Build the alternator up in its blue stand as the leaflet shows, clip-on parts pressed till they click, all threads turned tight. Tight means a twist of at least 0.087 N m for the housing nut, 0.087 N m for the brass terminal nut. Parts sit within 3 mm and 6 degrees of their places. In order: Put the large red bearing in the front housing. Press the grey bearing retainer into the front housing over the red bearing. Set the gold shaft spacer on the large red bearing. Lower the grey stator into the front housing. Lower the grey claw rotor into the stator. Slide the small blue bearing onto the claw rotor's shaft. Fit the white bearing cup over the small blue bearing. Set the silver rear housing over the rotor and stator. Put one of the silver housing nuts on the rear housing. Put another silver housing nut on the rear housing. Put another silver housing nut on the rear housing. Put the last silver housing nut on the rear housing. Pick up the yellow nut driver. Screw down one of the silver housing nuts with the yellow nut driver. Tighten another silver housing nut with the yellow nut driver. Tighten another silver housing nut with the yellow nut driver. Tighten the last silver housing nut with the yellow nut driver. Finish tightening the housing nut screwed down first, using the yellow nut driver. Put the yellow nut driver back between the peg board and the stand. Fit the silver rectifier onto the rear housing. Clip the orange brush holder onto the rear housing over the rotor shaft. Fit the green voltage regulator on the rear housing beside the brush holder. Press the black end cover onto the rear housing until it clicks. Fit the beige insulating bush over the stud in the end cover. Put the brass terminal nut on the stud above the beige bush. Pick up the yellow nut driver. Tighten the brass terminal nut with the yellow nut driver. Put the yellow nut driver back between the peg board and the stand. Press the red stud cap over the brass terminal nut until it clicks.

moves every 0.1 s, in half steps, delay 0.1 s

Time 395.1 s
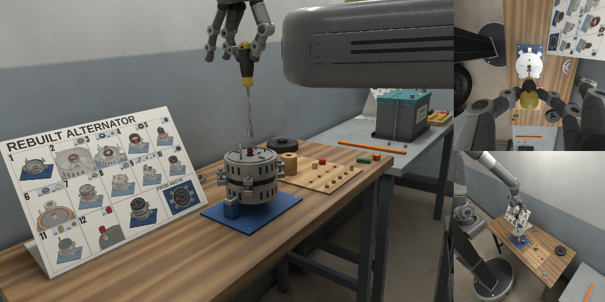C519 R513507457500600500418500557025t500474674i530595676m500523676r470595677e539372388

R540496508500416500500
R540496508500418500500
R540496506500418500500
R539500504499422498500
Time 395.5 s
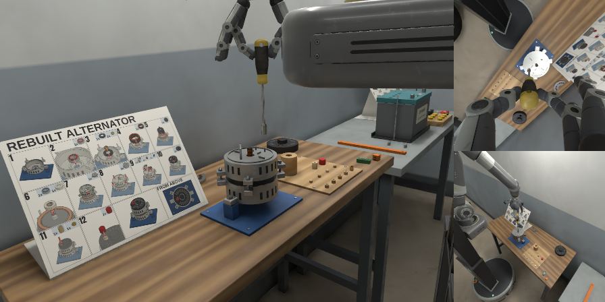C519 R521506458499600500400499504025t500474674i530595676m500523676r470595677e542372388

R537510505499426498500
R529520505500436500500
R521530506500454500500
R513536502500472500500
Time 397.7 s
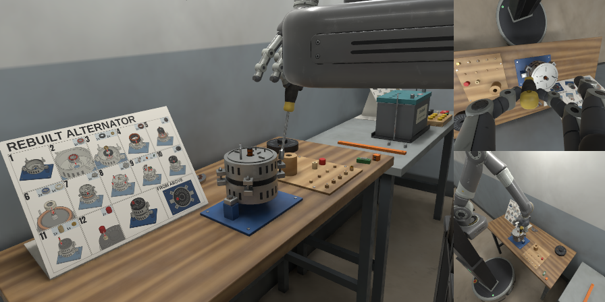C519 R540527469479596481423472442025t500474674i530595676m500523676r470594677e544384420

R496500495e510498497
R494500494e505498496
R491500492502500499500
R485498486506500494500
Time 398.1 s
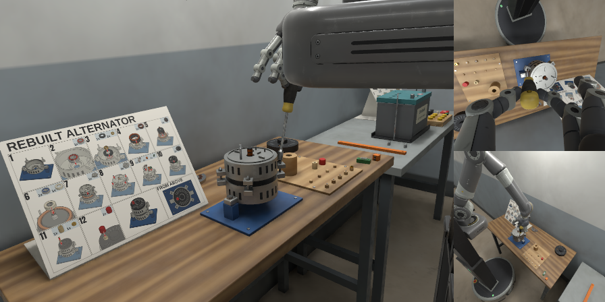C519 R539527468479596482423472443025t500475674i530595676m500523676r470594677e546384420

R476496478509500489500
R470496472512500484500
R467498469515500482500
R467500469515498482500
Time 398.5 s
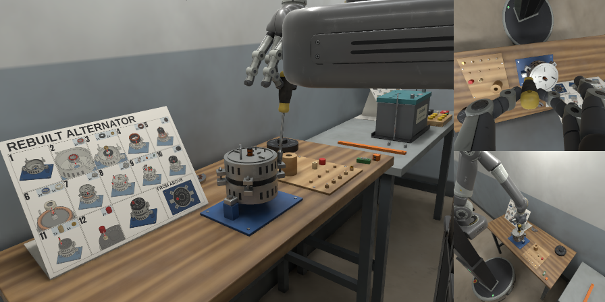C519 R534526464488599490421485441025t500475674i530595676m500523676r470594677e543380412

R470502474513500483500
R480504483509500489500
R489504491506500494500
hold
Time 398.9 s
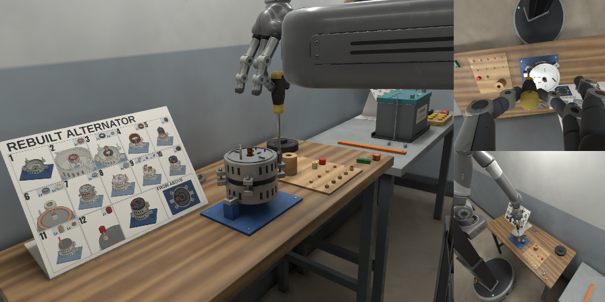C519 R529526459499600500420499440025t500475674i530595676m500523676r470594677e538377403

R499504498
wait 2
R500502500t500529487m500454474
R500496500
R500488500
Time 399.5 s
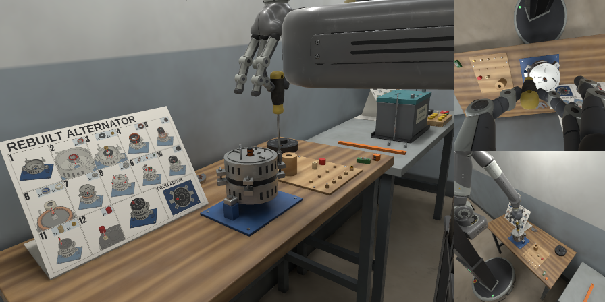C519 R529526459499600500420499440025t500475674i530595676m500523676r470594677e537376402

R502478499
R503470501499500498500
R501468502
R501476502
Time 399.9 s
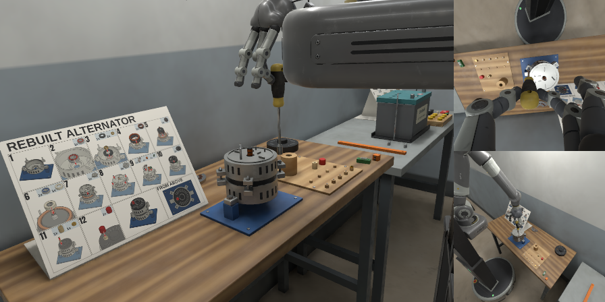C519 R529520459500600500420500440025t500475674i530595676m500523676r470594677e540374397

R501484502
R500492500
R500496500
hold
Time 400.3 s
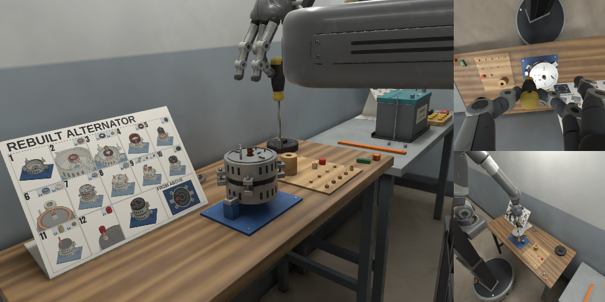C519 R529517459500600500420500440025t500475674i530595676m500523676r470594677e541374395

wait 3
R500500500
R500502500
hold
hold
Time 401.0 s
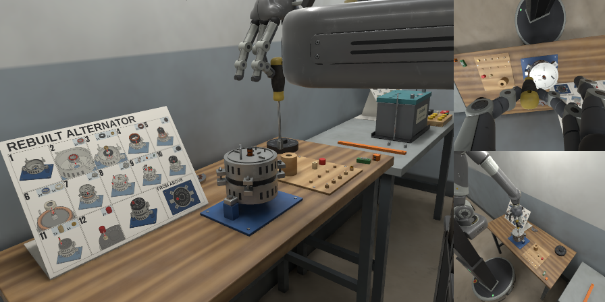C519 R529518459500600500420500440025t500475674i530595676m500523676r470594677e540374396

hold
R517508513490500509500
R535516529483500520500
R542526539482500523500
R541530537482500523500
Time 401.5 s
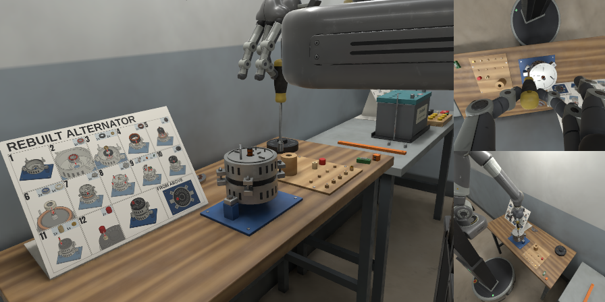C519 R533520462493600493420490440025t500475674i530595676m500523676r470594677e541376402

R534530527485500520500
R526526521488500514500
R514518512494500508500
R506510504
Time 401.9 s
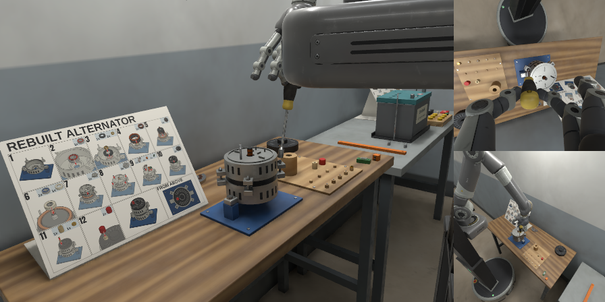C519 R540527469478596481423471443025t500475674i530595676m500523676r470594677e546384421

R499504496e509500501
R494500494e512498498
R494498496
R494498494
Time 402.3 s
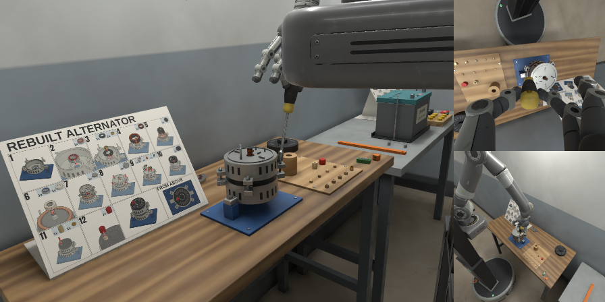C519 R540528469478596481424471442025t500475674i530595676m500523676r470594677e547384421

R485496486504502494500
R477494480511500488500
R470494472514500485500
R467494469515500482500
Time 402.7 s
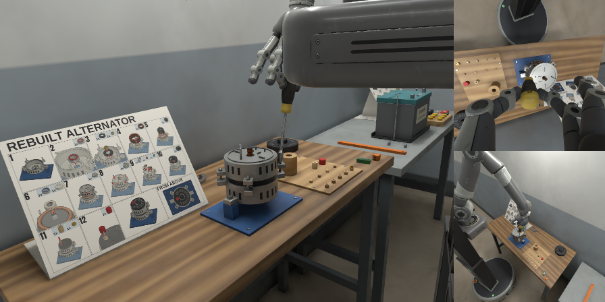C519 R536527465484598487422479441025t500475674i530595676m500523677r470594677e544380413

R468496473513500483500
R471498476512500486500
R480498483509500489500
R491500490506500494500
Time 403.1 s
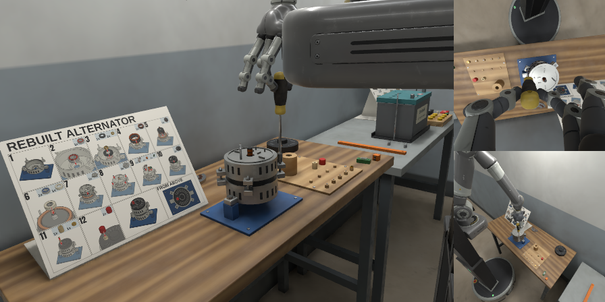C519 R530526460496600497420495440025t500475674i530595676m500523677r470594677e538377404

hold
R500500500
hold
hold
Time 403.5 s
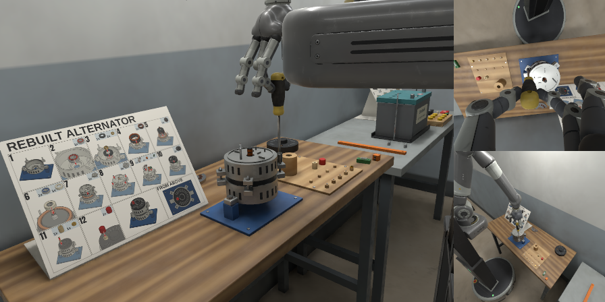C519 R529527459498600499420498440025t500475674i530595676m500523677r470594677e538377403

R500504500499500498500
R503510501501504496500
R503508501501528497500
R502502499502558499500
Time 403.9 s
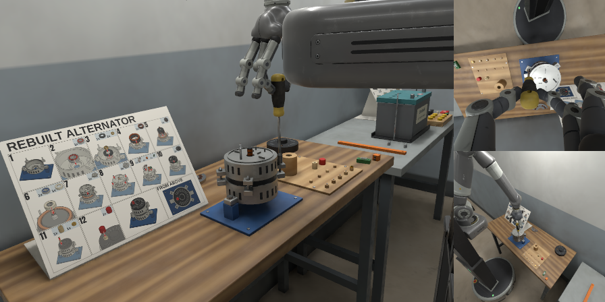C519 R529528459500600500417499444025t500475674i530595676m500523676r470594677e536377404

R501500497499582498500
R500500500499596498500
R499500503500602500500
R500500500500604500500e465506490
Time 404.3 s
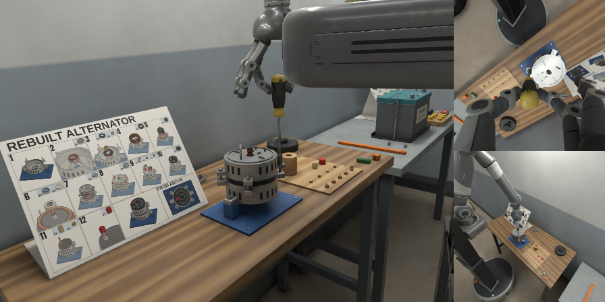C519 R530528459500600500400500496025t500475674i530595676m500523676r470594677e533378403

R501500497499604498500
R499500498499602498500
R500500500499602498500
R502500499499604498500
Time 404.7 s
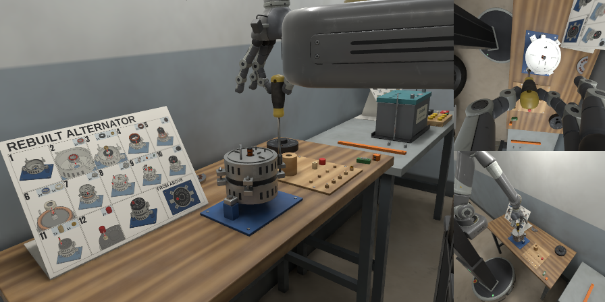C519 R529528459500600500436500577025t500475674i530595676m500523676r470594677e524380400

R502500499500604500500
R499500498500602500500
R499500498498602501500e446522488
R500500500498604501500
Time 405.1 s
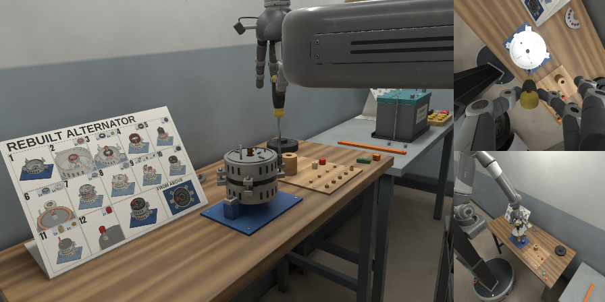C519 R530528459500600501501499600025t500475674i530595676m500523676r470594677e518382398

R498500501499602498500
R497500499500602500500
R499500498498602501500t500529488m500453473
R500500500498602501500
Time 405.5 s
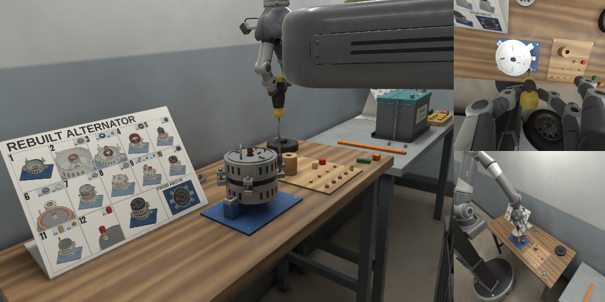C519 R530528459500600501574499568025t500475674i530595676m500523676r470594677e505388395

R498500501500602500500
R500500500500604500500
R502500499500604500500
R500500500500602500500
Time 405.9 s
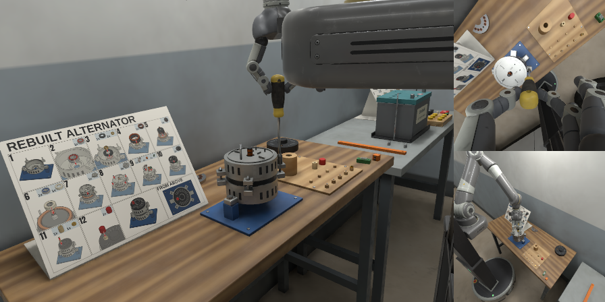C519 R530528459500600500600500493025t500474675i530595676m500522676r470594677e491397392

R500500500501602502500
R500500500500602500500
R500500500500602500500
R500500500500600500500
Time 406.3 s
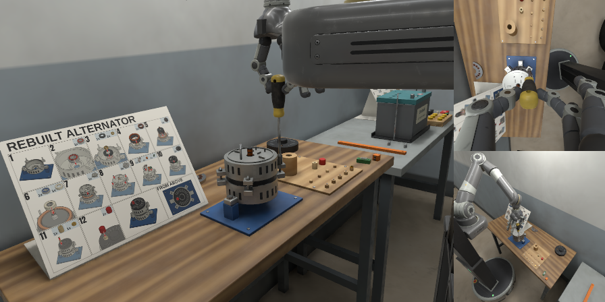C519 R530528459500600500564500423025t500474675i530595676m500522676r470594677e479411390

R502500499500588500500
R501500502500568500500
R500500500500538500500
hold
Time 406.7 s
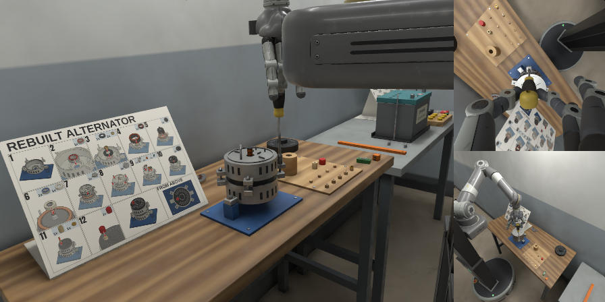C519 R530528459500600500502500400025t500474675i530595676m500522676r470594677e471423388

hold
hold
hold
R500500500500498500500t500516495m500475490
Rt500499500m500499500
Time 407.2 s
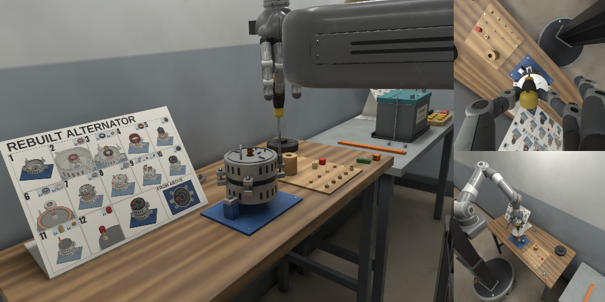C519 R530528459500600500497500400025t500474675i530595676m500522676r470594677e470424388

R500500500500496500500t500498500m500501500
R500502500500488500500t500497500m500502500
R500502500500466500500t500497500m500503500
R500500500500440500500t500495500i500509496m500506500r500509496
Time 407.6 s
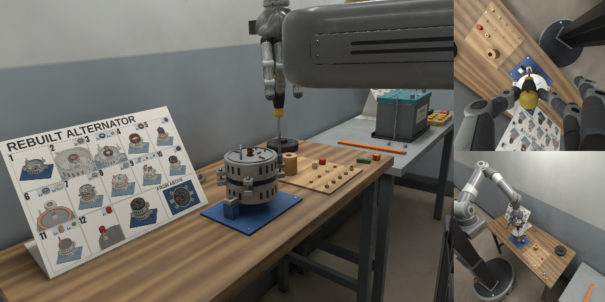C519 R530528459500600500502500400030t500471675i530595676m500525677r470594677e471423388

R502500499500416500500t500495500i500517491m500506500r500517491
R500500500500402500500i500520488m500505501r500517490
R500498500500396500500i500519487r500514491
R500498500500394500500t500499501i500514490r500512491
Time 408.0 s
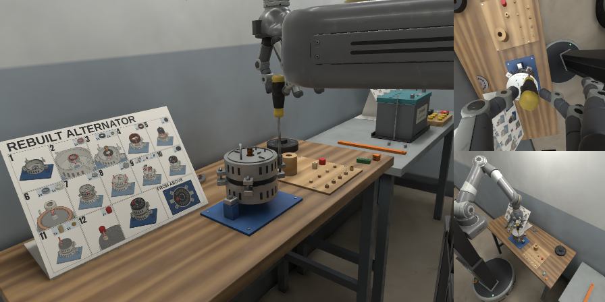C519 R530528459500600500567500426041t500466675i530612667m500531677r470610668e481408390

R500500500501396502500i500509492r500512491
R500500500500396500500i500504496
R500498500500394500500i500504497r500505495
R500498500500394500500i500503497r500502498e558454511
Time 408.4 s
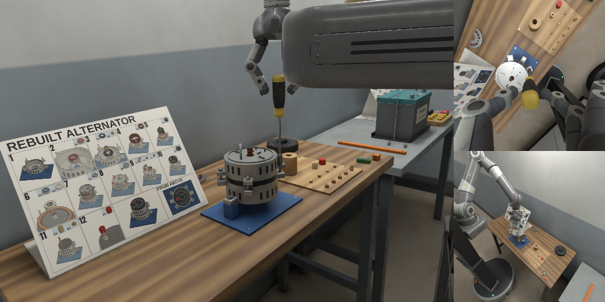C519 R530528459500600500599500489043t500465676i530620661m500532678r470622659e490398392

R502500499500396500500i500505496r500504497
R500500500500396500500i500502498
R500498500500396500500r500503497
R500498500500396500500
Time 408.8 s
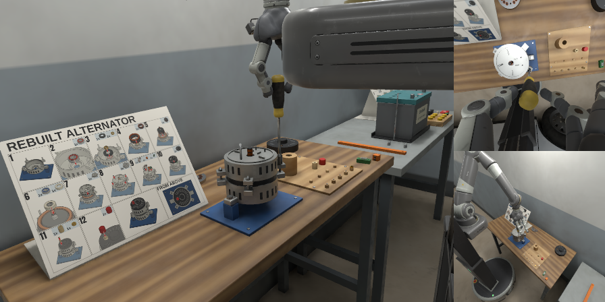C519 R530528459500600500568500573043t500465676i530624657m500532678r470624657e508386396

R500500500500396500500
R500500500500396500500e546480512
R500500500498394501500
R500500500498396501500
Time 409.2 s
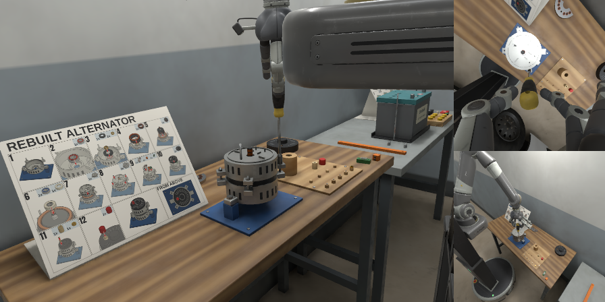C519 R530528459500600500492500600043t500465676i530625657m500532678r470625657e519381399

R500500500500396500500
R502500499500396500500
R502498499500396500500
R500498500500394500500e527494506
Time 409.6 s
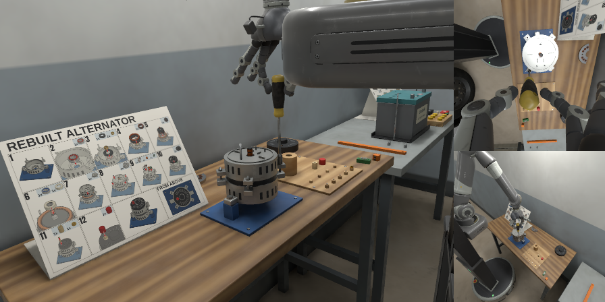C519 R530528459500600500428500569043t500465676i530625657m500532678r470625657e526379401

R500500500500394500500
R500502500500396500500
R500500500498396501500
R500498500498396501500
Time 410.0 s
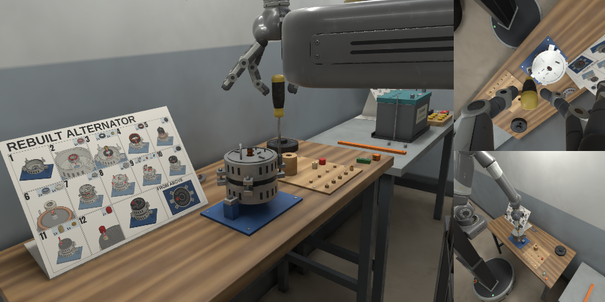C519 R530528459500600500401500483043t500465676i530625657m500532678r470625657e534378403

R500500500500396500500
R500500500500396500500
R500500500500396500500
R500500500501400502500
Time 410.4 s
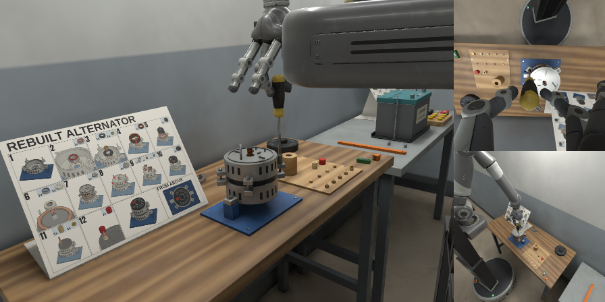C519 R530528459500600500437500422043t500465676i530625657m500532678r470625657e539377404

R500500500501428502500
R500500500500458500500
R500500500500468500500e515500506
R500500500500470500500e528500510
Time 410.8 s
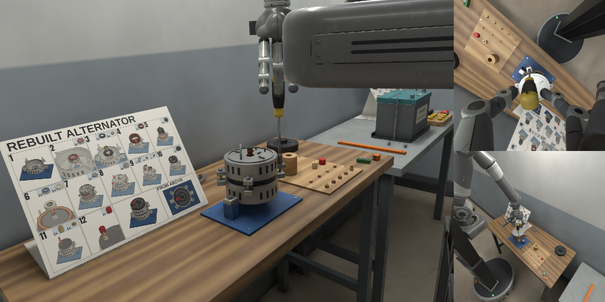C519 R530528459500600500493500400043t500465676i530625657m500532678r470625657e544377406

R500500500500478500500
hold
hold
hold
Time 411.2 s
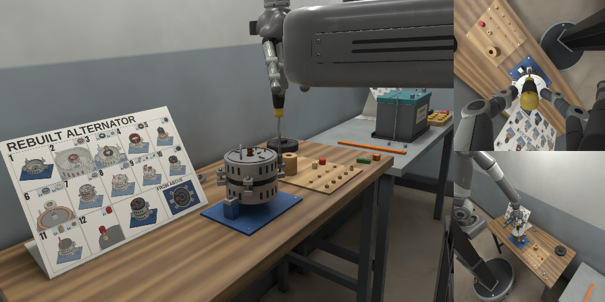C519 R530528459500600500506500400043t500465676i530625657m500532678r470625657e546377407

hold
R504498501t500509500m500492500e513500502
R502496499500502500500t500504499m500496499e517500501
R502498499500504500500t500514496i500495504m500480494r500495504e511500501
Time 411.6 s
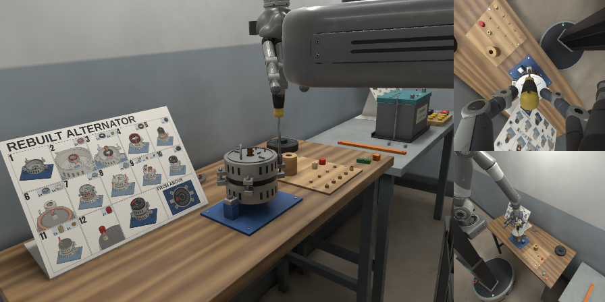C519 R530528459500600500506500400041t500467676i530625657m500531678r470625657e547377407

R500500500500510500500t500506500i500501500m500495500r500501500e507502502
R500500500500532500500t500500501i500501499m500501501r500501499e507502502
R500500500500558500500t500512496i500498502m500483494r500498502
R500502500500582500500t500524490i500493506m500464483r500493506
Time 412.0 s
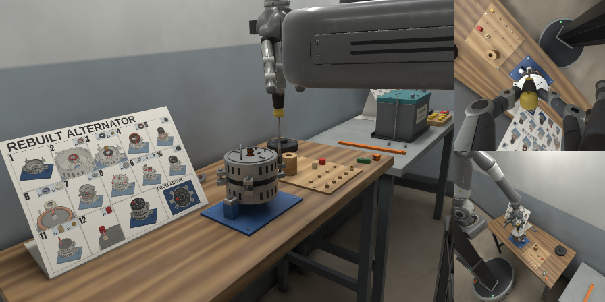C519 R530527459500600500493500400029t500473676i530624658m500525678r470624658e550377407

R498500501500596500500t500532485m500454474
R500498500500600500500t500530486i500492506m500456475r500492506
R502498499500602500500t500532486i500492506m500455475r500492506
R500498500500602500500i500492506r500492506
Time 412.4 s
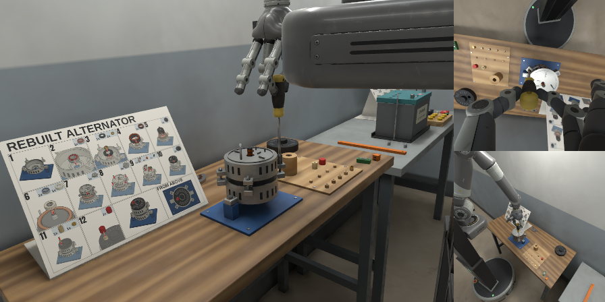C519 R530528459500600500430500428025t500474675i530617663m500523676r470617663e546377406

R500498500500602500500i500492505r500492505
R500500500500602500500t500531486i500492505m500454475r500492505
R500500500500600500500i500492505r500492505
R500498500499600498500i500492505r500492505
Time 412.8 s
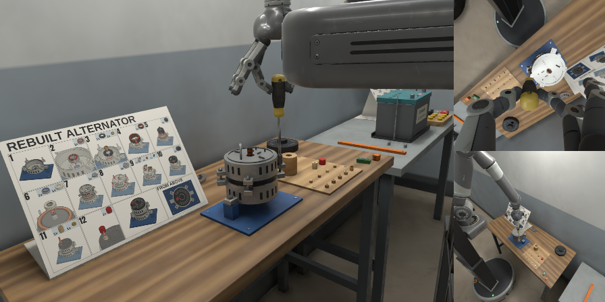C519 R530528459499600500400499501025t500475675i530607670m500523677r470607670e542377405

R500498500499602498500
R500500500500602500500
R501500497500602500500
R501498497500602500500
